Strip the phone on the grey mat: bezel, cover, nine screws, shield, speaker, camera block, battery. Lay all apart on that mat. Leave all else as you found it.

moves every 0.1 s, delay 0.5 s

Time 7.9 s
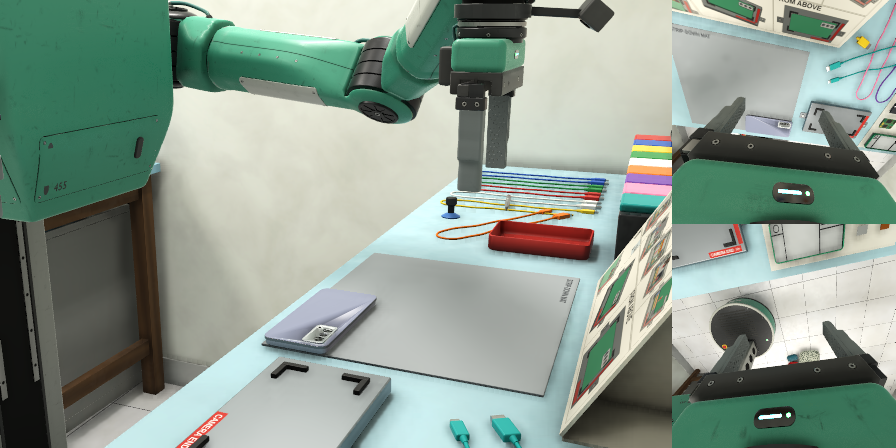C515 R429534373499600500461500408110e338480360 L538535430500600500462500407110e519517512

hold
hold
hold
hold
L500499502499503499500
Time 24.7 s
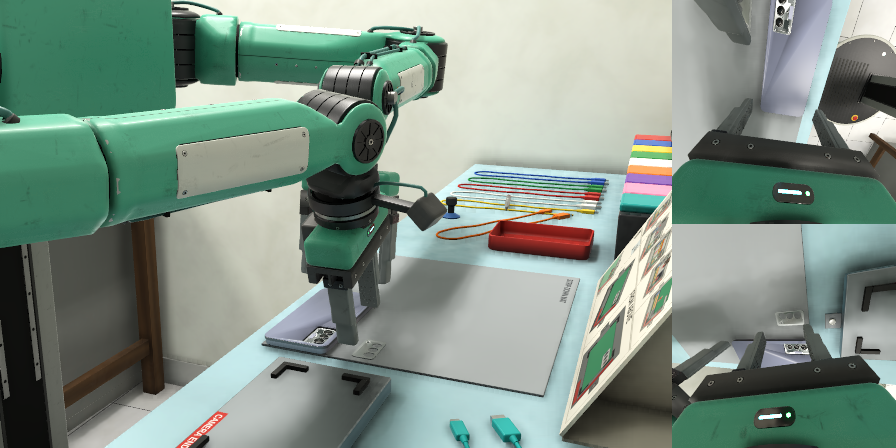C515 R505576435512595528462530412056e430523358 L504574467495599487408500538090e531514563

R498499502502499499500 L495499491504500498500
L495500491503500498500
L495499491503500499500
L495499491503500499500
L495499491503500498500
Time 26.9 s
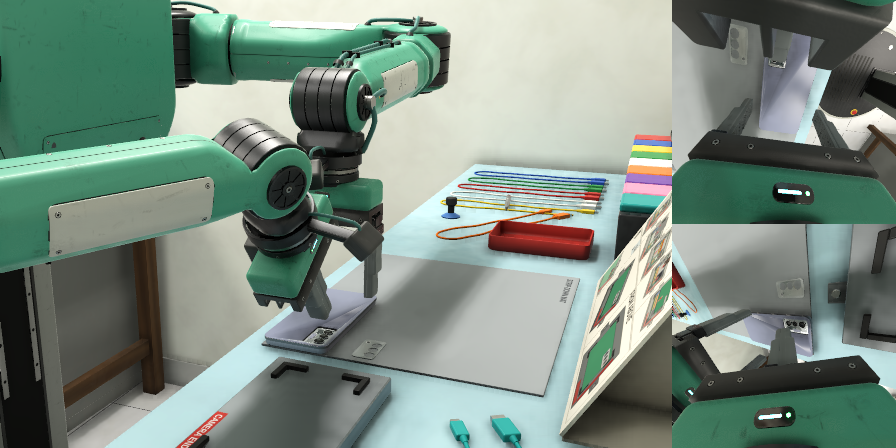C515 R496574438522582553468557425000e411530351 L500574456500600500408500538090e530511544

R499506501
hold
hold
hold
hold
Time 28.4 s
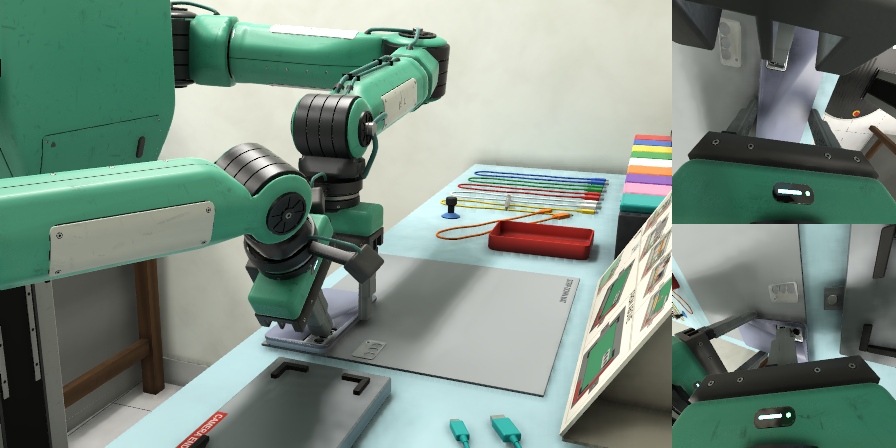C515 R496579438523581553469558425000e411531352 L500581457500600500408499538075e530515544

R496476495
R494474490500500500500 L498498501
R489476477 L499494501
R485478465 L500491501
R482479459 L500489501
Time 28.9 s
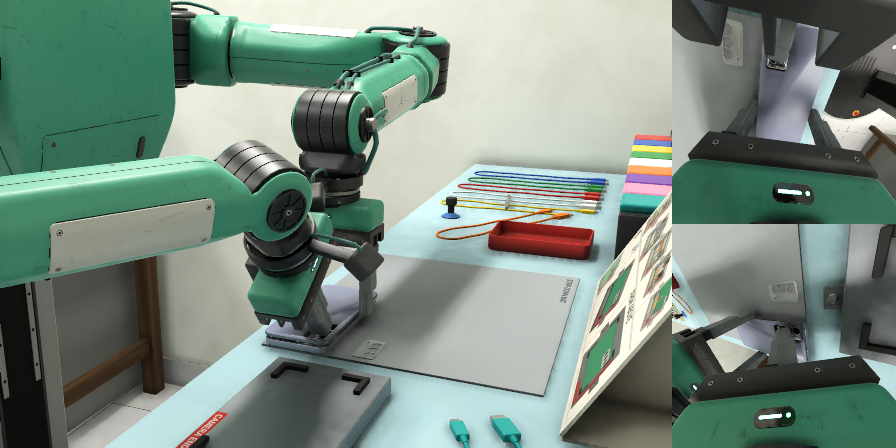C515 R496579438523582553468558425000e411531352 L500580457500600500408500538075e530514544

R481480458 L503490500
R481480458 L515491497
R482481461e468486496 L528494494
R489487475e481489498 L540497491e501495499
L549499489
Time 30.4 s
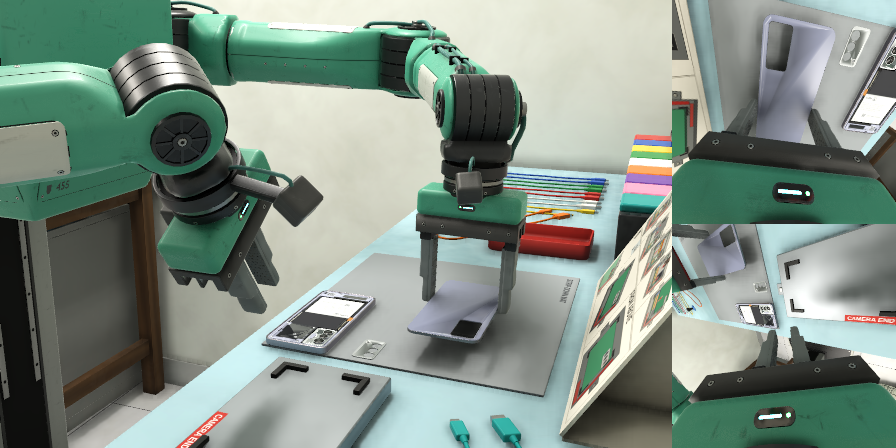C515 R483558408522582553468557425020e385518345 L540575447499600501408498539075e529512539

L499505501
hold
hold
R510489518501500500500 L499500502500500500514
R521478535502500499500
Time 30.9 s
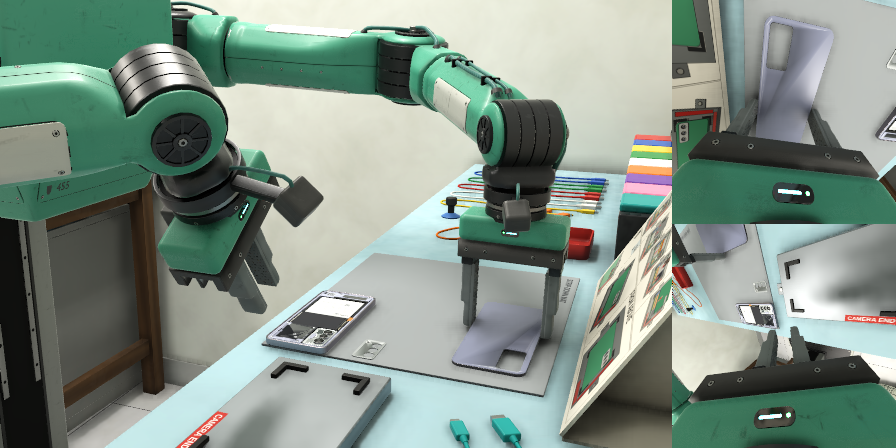C515 R483558408522582553468557425020e385518345 L550581445500600500408500539075e528514534

R527473545502500499500
R526473545502500499500 L500498501500499500500
R525473544502500499500 L500487502500493500500
R525473544502500498500e547493511 L500474505500485500500
R525473544502500498500e548491514 L502463515500478500500
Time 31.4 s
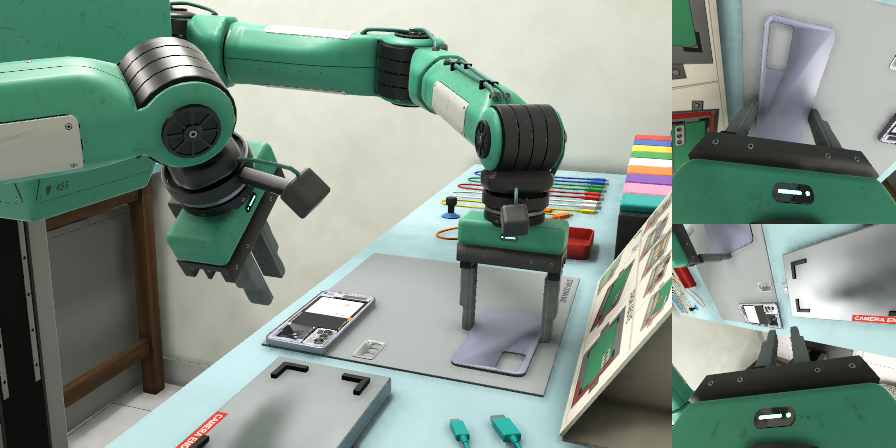C515 R485557410522582553468558425020e387518346 L549582445500600500408500539076e528515535

R525473544502500499500e546491515 L504460526500473500500
R525473544503500499500e548492520 L509469538500470500500
R524474541e542491519 L511483547500469500500
R515484527502500499500e526494513 L512494553500469501500
R505493511e509498505 L512497555500469501500
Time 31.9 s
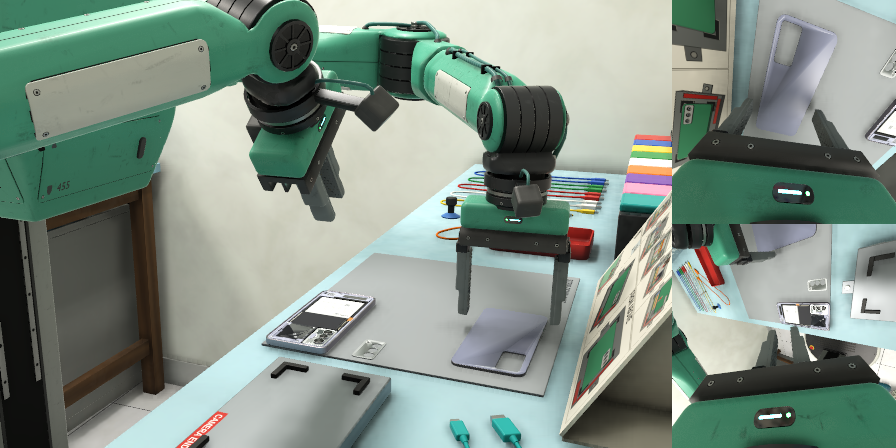C515 R500542435524579557469561427020e411517349 L550576446500600500403500525089e528512536

Re501502501 L511499555501470500500e499504549
L511500555501470500500e497504548
L512500556500469501500
L513498555500469500500
R499499501 L512499555500470500500
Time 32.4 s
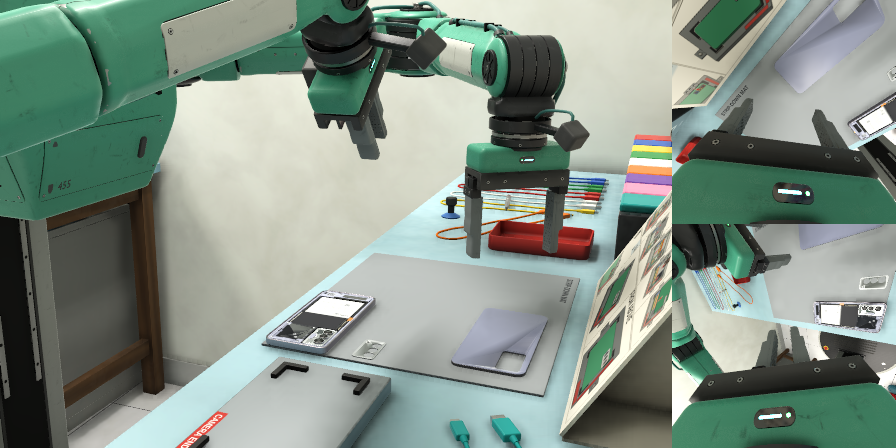C515 R510531453524577559470564429020e432512358 L554565465500600499403500477089e531505555

L512499555500470500460
L512499555500469501460e487498541
L512499554501469501460
L511499552501469500475
L510500550501468500500
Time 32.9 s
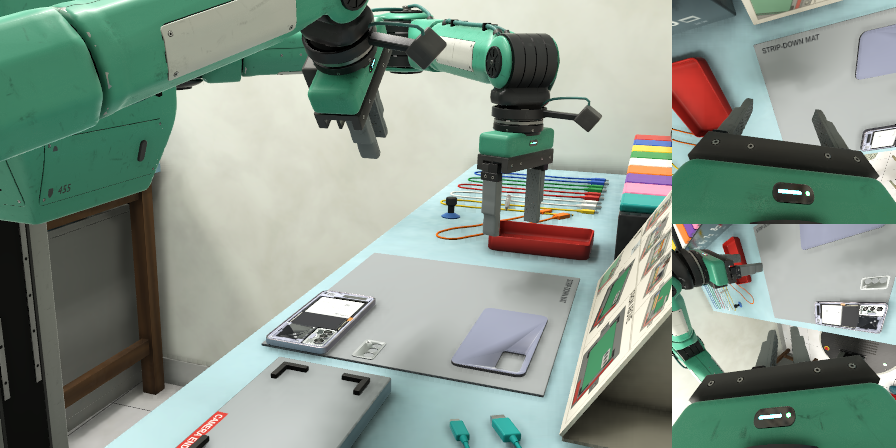C515 R511531453525576559470564430020e432513358 L561565497500600500433500425089e529506581

L511499549500467500500
L511499549500467500500
L511499549500467500500e484500526
L511499549501467500500e484499524
L511498548501467499500e485498521
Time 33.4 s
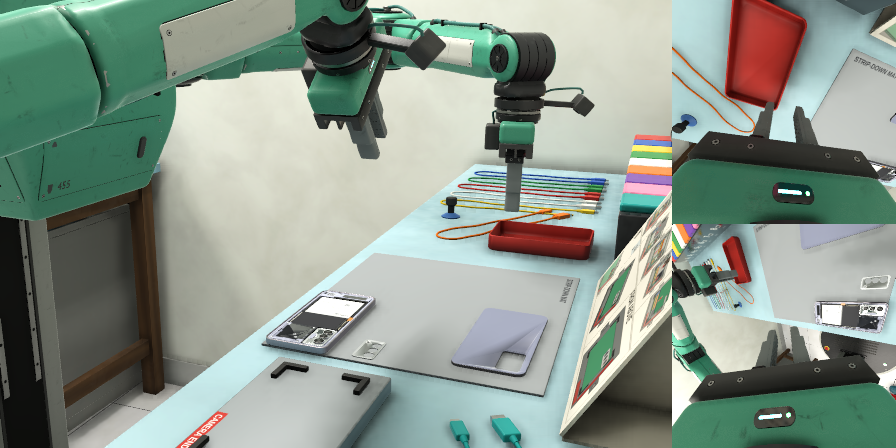C515 R510531453525576560470565430020e432513358 L567565524500600500483500401030e522506603

L510499548501468500500e484500521
L510498548500468500500e485502519
L510499549500467500500e485500517
L510499549500467499500
L511499548500468499500
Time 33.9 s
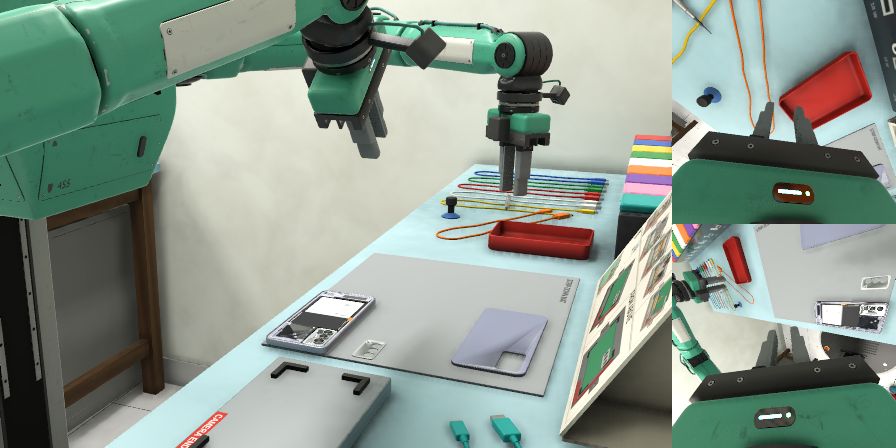C515 R511531453525576559470564430020e432512358 L573565550500600500542500409030e513506619

L509502544501470500500
L508507538501475500500
L505513526500485500500
L503517516
L501512507
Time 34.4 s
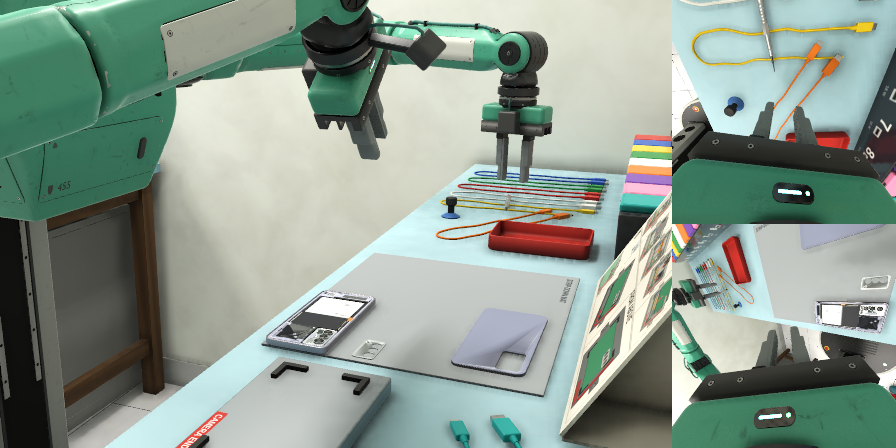C515 R511531453525576559470564430020e432513358 L579565576500600499586499448030e504506629

hold
L498499499501500499500
hold
hold
hold
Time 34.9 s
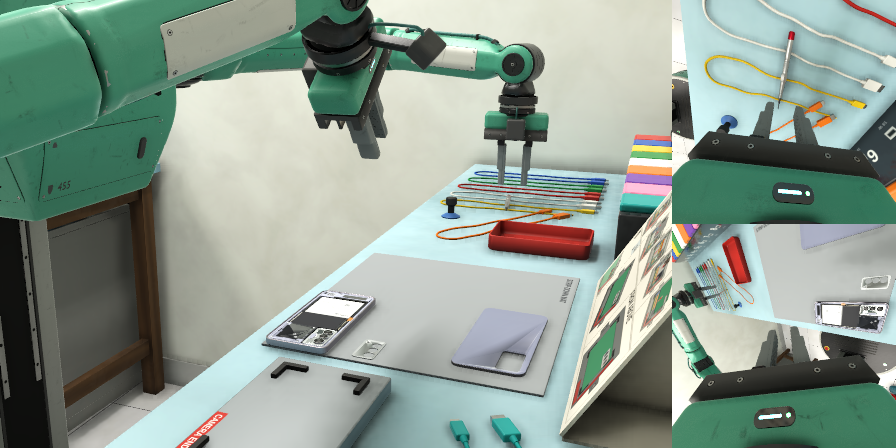C515 R511531453525576559470564430020e432513358 L582571591500600499597500476030e500508633

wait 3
R498499499 L498498498
hold
hold
L499498499
hold
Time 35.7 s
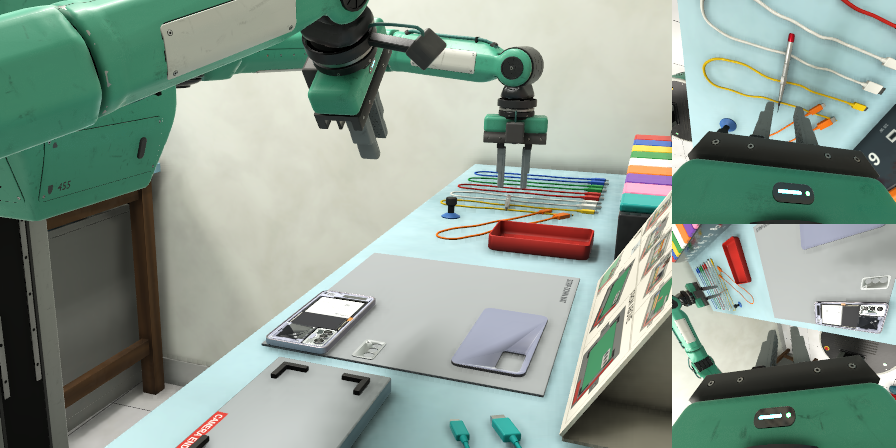C515 R511531453525576559470564430020e432513358 L582572591500600500597500476030e500509634

L499499499500500500490
L496509500
L493519500500501500500
L493523500
L496521499
L498515499
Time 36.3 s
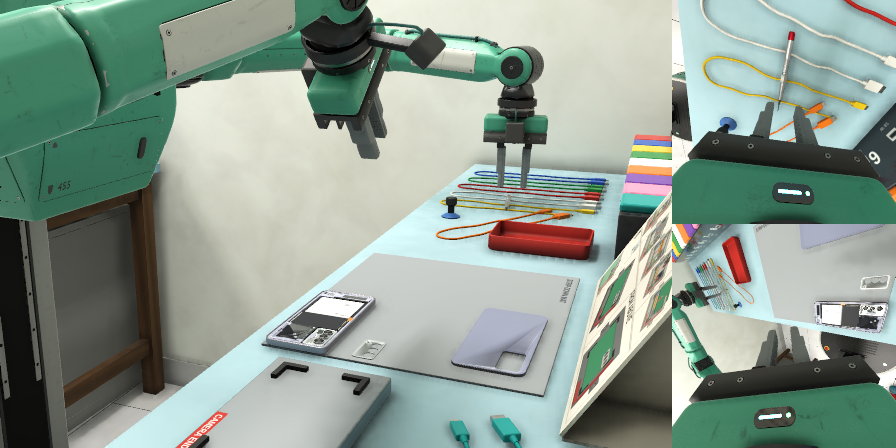C515 R510531453525576559470564430020e432513358 L582572590500600500597500476029e500509634

L499509500
hold
R498499499
hold
hold
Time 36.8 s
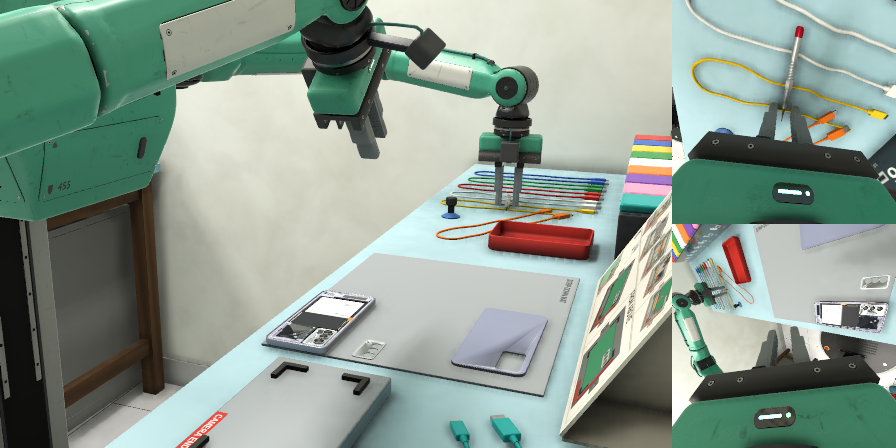C515 R510531453525576559470564430020e432513358 L580582590500600500597500475020e499511634

L499499500500500500480
L499498500e504497497
hold
hold
hold
hold
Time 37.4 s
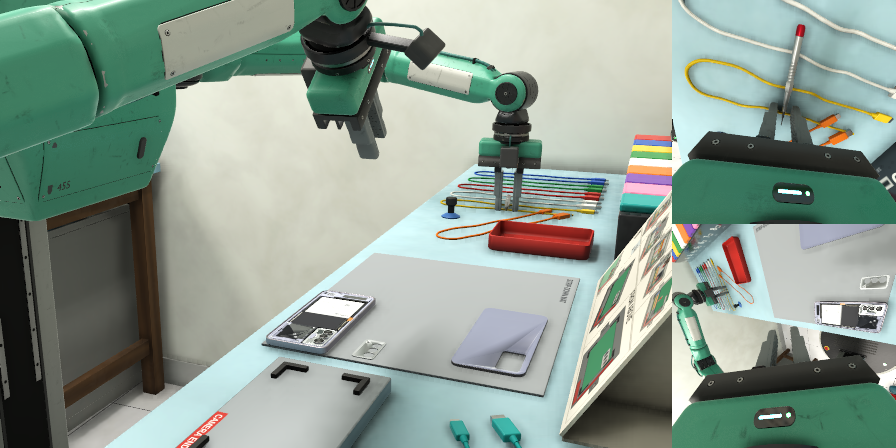C515 R510531453525576559470564430020e432513358 L580583590500600500597500475019e499511634

hold
L499493499499504499500
L499485499498508499500
L499471499496515498500
L498461497495521498500
L495461489494525497500
L490469480494526498500
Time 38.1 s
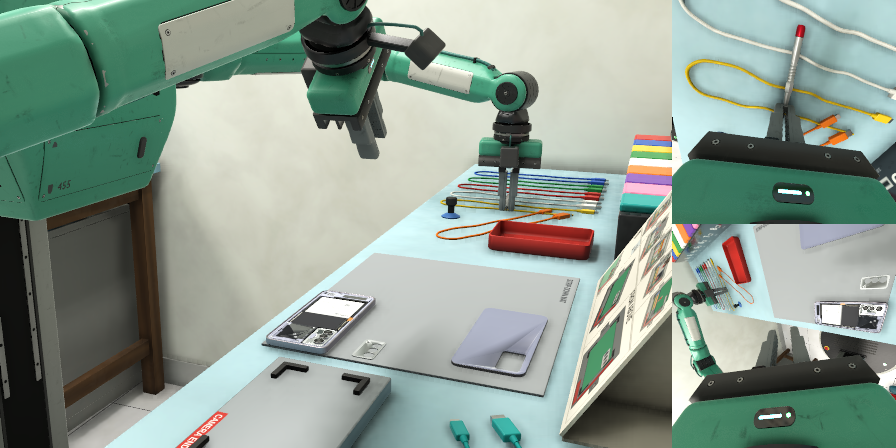C515 R510531453525576559470564430020e432513358 L580583590500600500597500475005e500510634

L485479470494527497500
L480487461493527497500
L476492457493527498500e503499499
L476493456493527498500e505498496
L476493456493527497500e507499494
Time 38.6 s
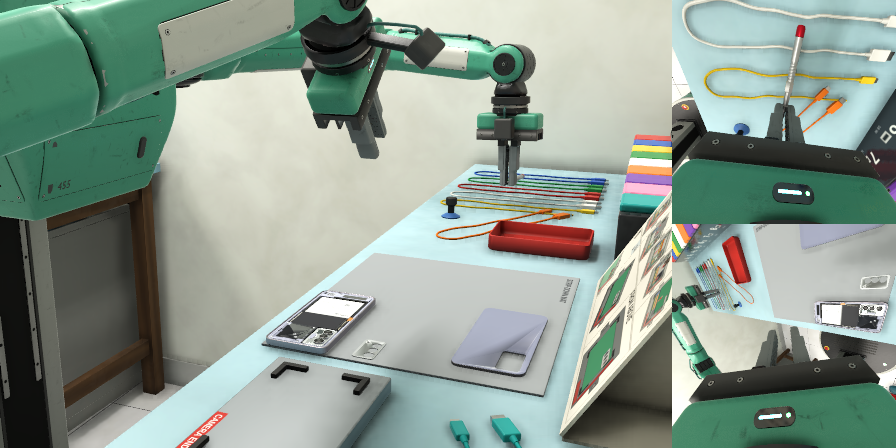C515 R510531453525576559470564430020e432513358 L579569588502600492585494448005e496508637

L476493456493527497500e508501493
L476492456493527497500e510501491
L476492456494526498500e512501489
L475493456494526498500e515501487
L475493456493527497500e515501486
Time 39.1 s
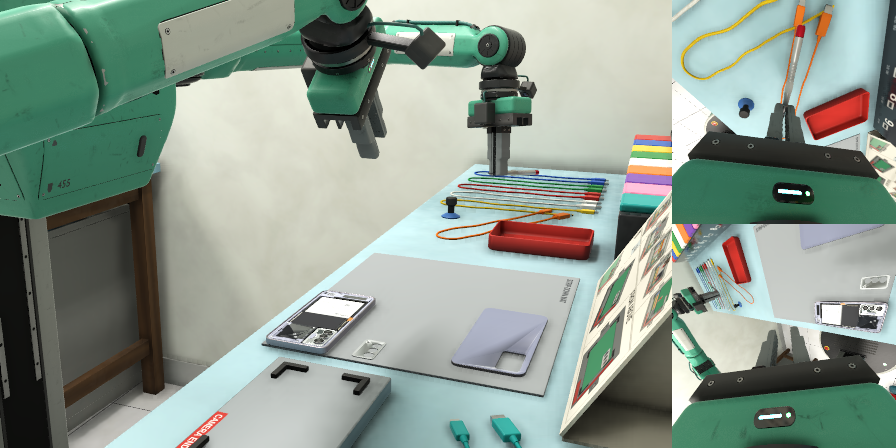C515 R510531453525576559470564430020e432512358 L571563572501598481555484418005e496507637

L475493457493527497500e516501484
L476493458493526497500e517501482
L478495460491525494500e513501486
L480496462489524490500
L481497465488522488500
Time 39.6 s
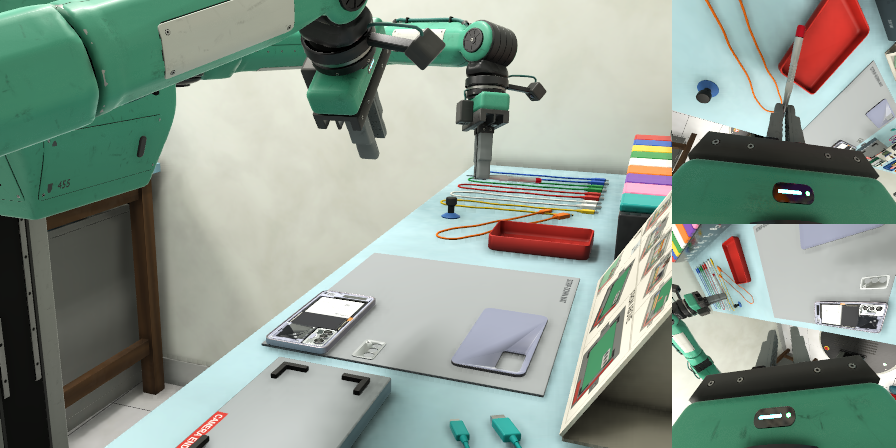C515 R510531453525576559470564430020e432513358 L558559546493595470505471405005e501508632

L482497466488522488500
L482497466488522488500
L482497465488522488500
L481497465488522488500
L482497465487521488500e509505488
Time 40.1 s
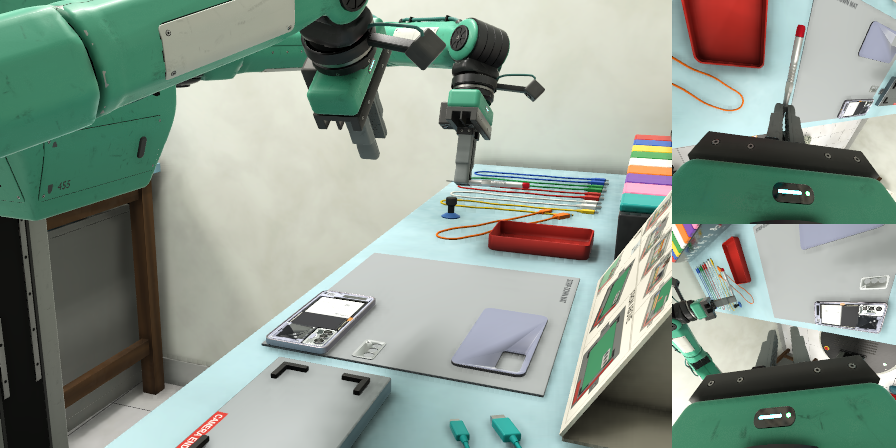C515 R510531453525576559470564430020e432513358 L547557525487591461459460418005e507508626

R499499500 L481497465487521488500e510507485
L481496466487522487500e510510484
L480497466488522488500e511510483
L481497466488522488500
L481497466488522488500
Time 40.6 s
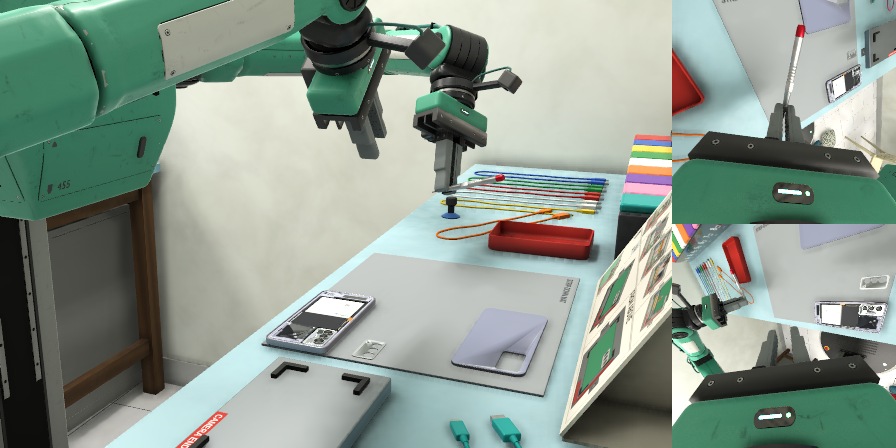C515 R510531453525576559470564430020e432513358 L539556507488585448423459451005e510512622

L480497466488522488500
L480497467487521488500
L480498468488521488500
L484498474490517490500
L488499481493512493500e506508484
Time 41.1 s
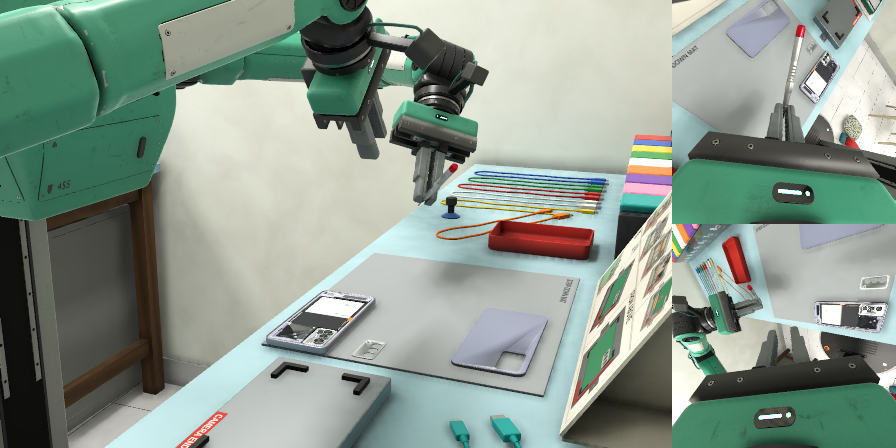C515 R510531453525576559470564430020e432513358 L529555489483575436404473494005e516516614

L494500491496506496500e503503492
hold
L499499500
hold
hold
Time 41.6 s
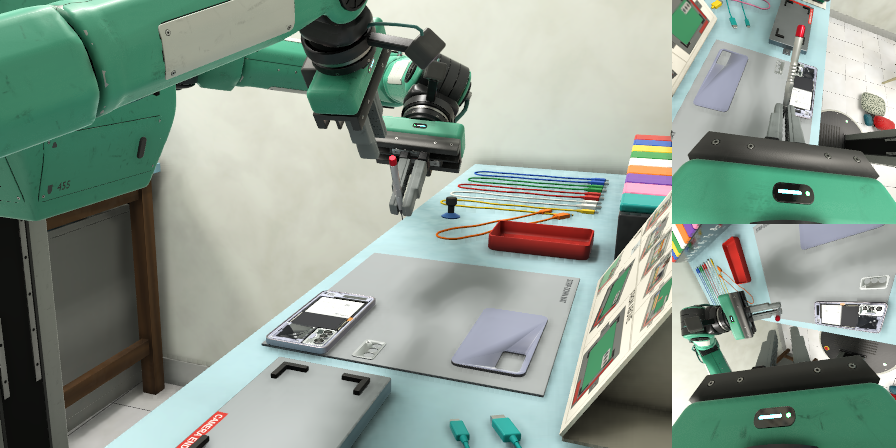C515 R510531453525576559470564430020e432513358 L521554473473566430405494531005e521524602

hold
hold
L499499501
L499500502
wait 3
R502507505
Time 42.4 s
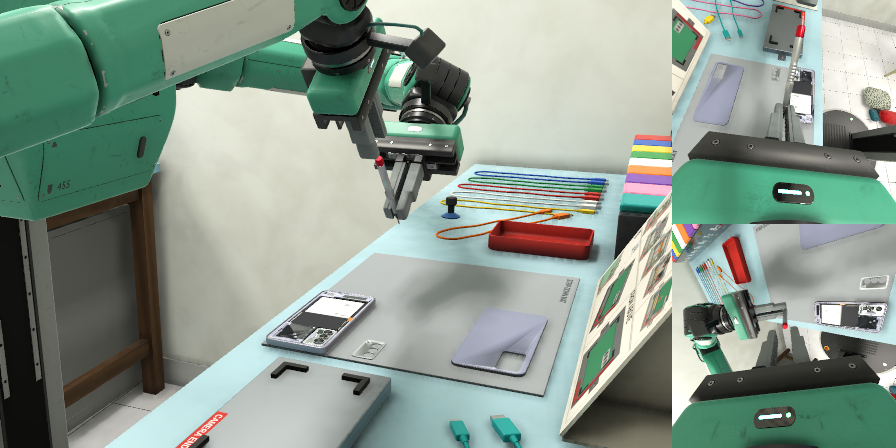C515 R510531453525576560470564430020e432513358 L519554470471564429408500538005e522524600

R506515511
R508521516
R507523518
R507524519
R506524519
R507523519
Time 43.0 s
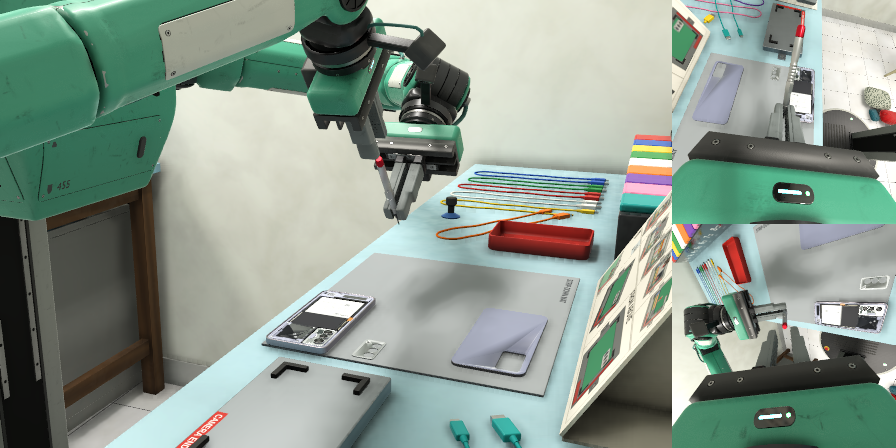C515 R511532453525576560470565430020e433513358 L519555470471564429408500538005e522524600

R506522518
R504516513
R502509507
R501505504
R501505504
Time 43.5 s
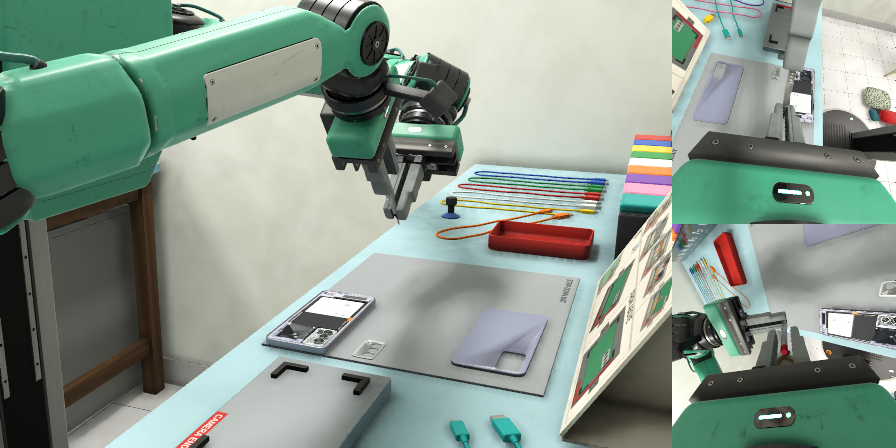C515 R515543461525576560470564430020e439519363 L519555470471564429408500538005e522524600

R500503504
hold
hold
R499502502
R499502502499500500480
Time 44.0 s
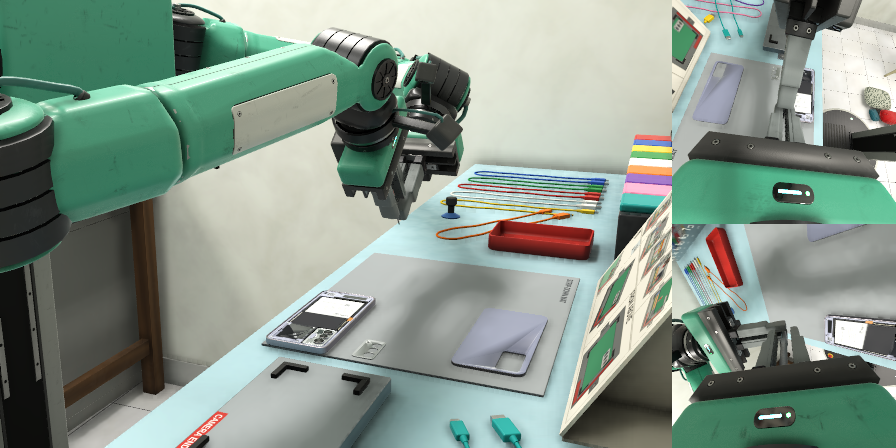C515 R517552468525576560470565430020e443523366 L519555470471565429408500538005e522524600

R499501501
R498500501
R498499501
hold
hold
hold
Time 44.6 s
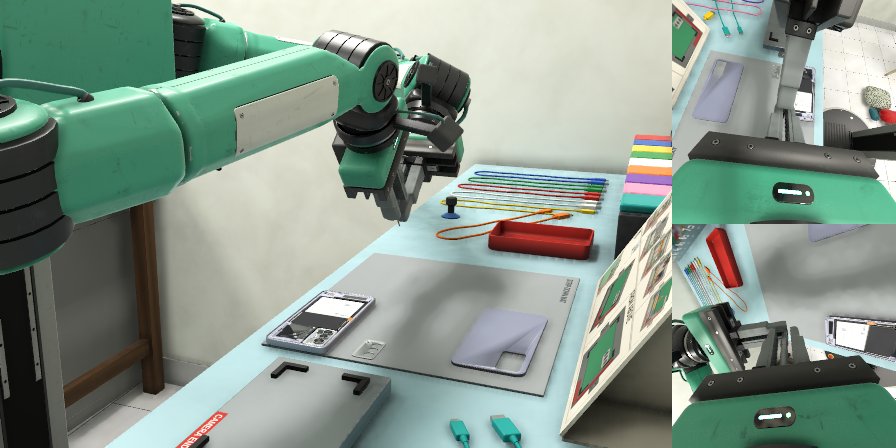C515 R518552468525577559470564430010e444523367 L519555471471565430408500538005e522524601

hold
L499498499499501500519
hold
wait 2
L500497502502496501500
L502495505506490502500
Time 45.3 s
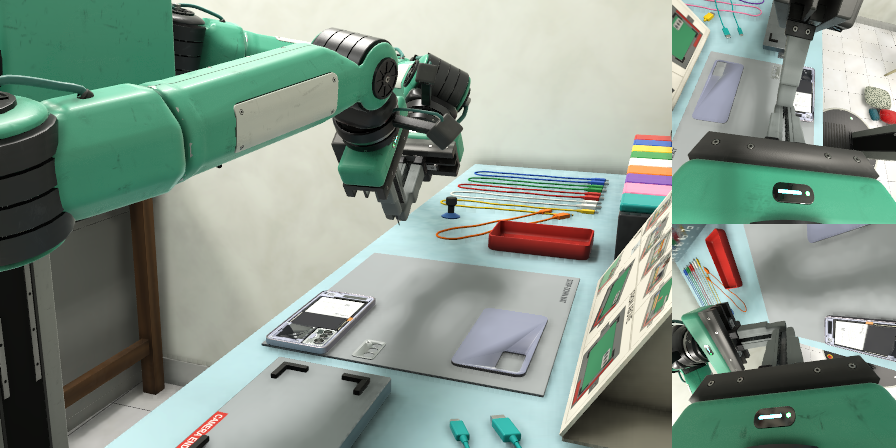C515 R518552468525577559470564429008e444522367 L519555470471565430408500538005e522524600

L504493508509486503500
L505493510509485503500
R498497497498500501500 L505493510509484504500
R496493492494500503500 L505494511510484504500
R494492488489500504500 L504495511510485504485
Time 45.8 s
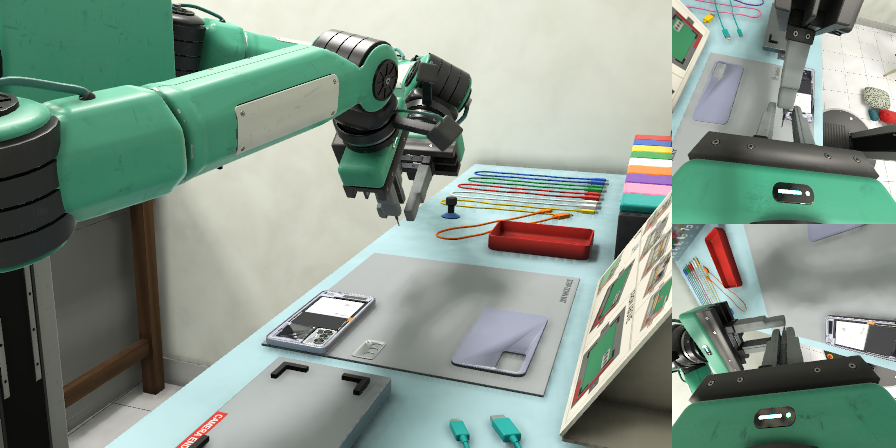C515 R518552469525577559470564429008e444523367 L519555470471565430407499537024e522524601

R493496484487500505500 L504496512510485504500e501484500
R492503482485500506500 L504498512510485504500e501485500
R492510479484500507500 L504498512510485503500
R492513478484500507500 L504500513510485503500
R492514478484500507500 L504501514510484503500
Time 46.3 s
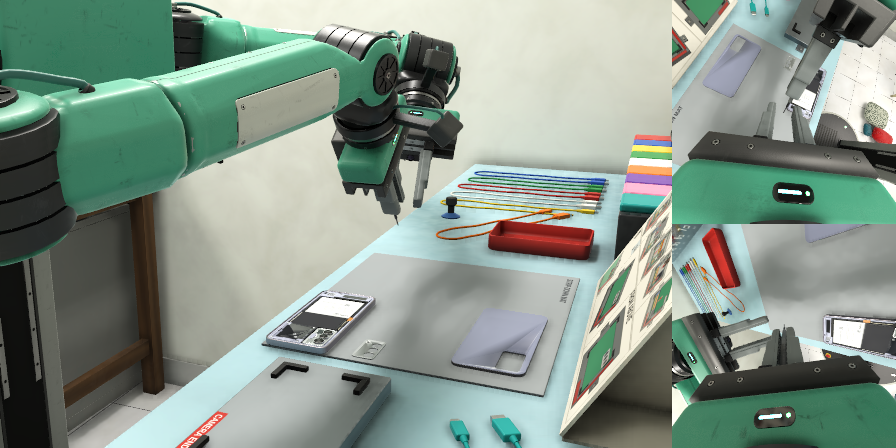C515 R517551467523579556469561427008e444521367 L522551475485574435401489510024e522516603

R492513478484500507500 L504500514510484504500
R491512478484500507500 L503500514510485504500
R491512477484500507500 L503500514510485503500
R492512477484500506500 L503501514510485503500
R493509483487500505500e507490506 L503501514509484504500e501490495
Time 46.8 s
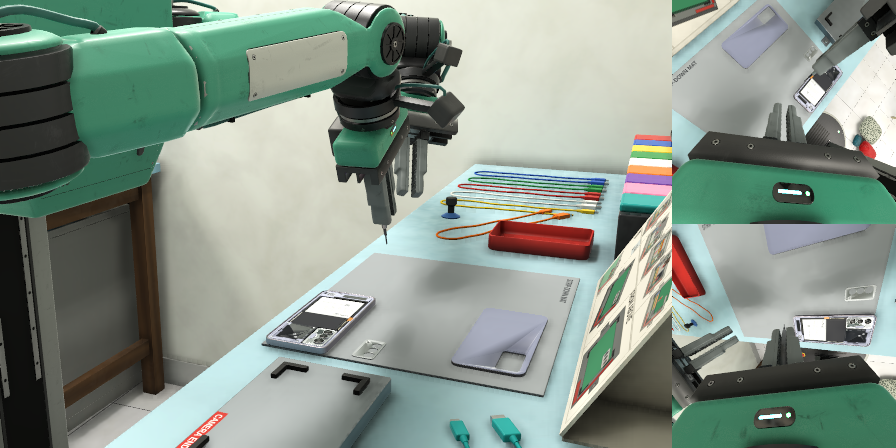C515 R514553459515592536464539415008e447511368 L525551481495583445403483484008e522509603

R496504492 L503500514509484504500
R498500498498500501500 L502500515510485504500
L502500514510485503500
L503500514510485503500
R499499500 L503500515510485504500
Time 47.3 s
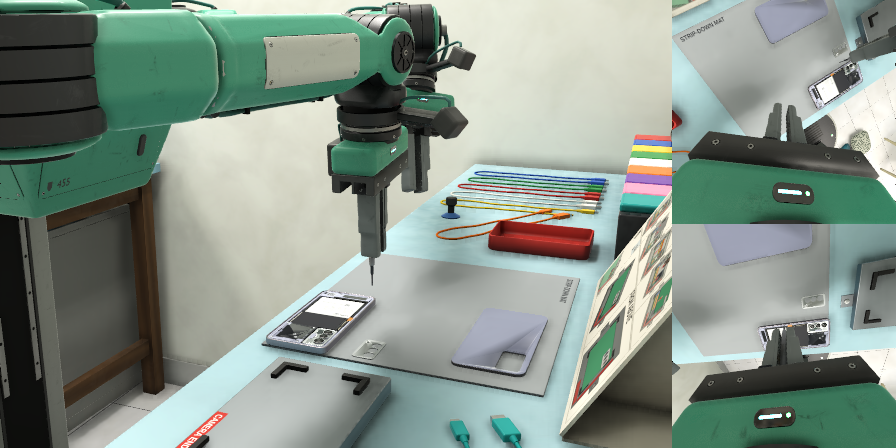C515 R510561446503600506461507408008e450506371 L527551489503592461414483451008e522505603

L502500515510484504500
L502500514510484504500
L502500514510485503500
L502500515510485503500
L501499512507488503500
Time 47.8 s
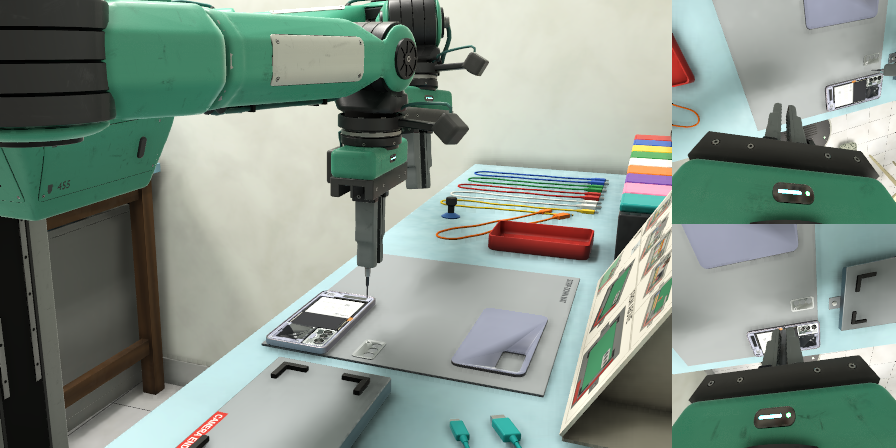C515 R509562444500600500461500408008e451504372 L529552497505598478433487427008e523500601

L500499506504494502500
L499499501
hold
hold
hold
